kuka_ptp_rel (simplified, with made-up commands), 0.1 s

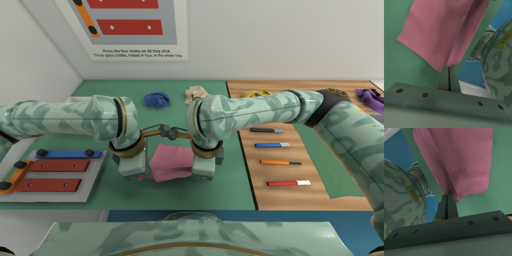R joints 85 18 -84 129 127 -117 67, 279 -27 906, -18 3 -98, 97 -13 -18, 2. L joints 82 42 -79 142 128 -118 63, 281 133 908, -16 -4 -99, -96 -23 16, 2. Torso joints 269. Base. Head 0 55. Camera 167 0 1292, 57 0 -82, 0 -100 0

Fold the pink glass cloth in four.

R: PTP_REL {A1 -0.25, A2 -0.42, A3 0.42, A4 -1.20, A5 1.27, A6 0.48, A7 -0.89}
R: GRIP(5.6)
L: PTP_REL {A1 -0.54, A2 1.01, A3 0.66, A4 -0.53, A5 1.31, A6 0.61, A7 -1.73}
L: GRIP(4.9)
